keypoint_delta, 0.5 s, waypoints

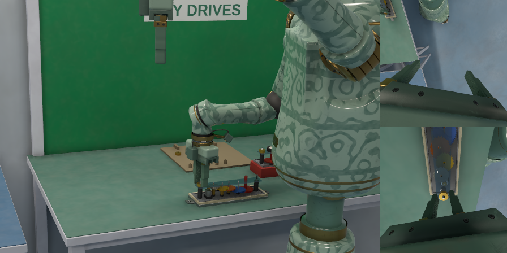R 52 684 1803, 0 100 1, 55 1 -83, 28. L -55 214 1311, 0 100 0, 4 0 -100, 110. Base. Camera 1550, 1 27 96, 100 -3 0

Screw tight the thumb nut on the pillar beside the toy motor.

R500501501479499456521499541 B500500500
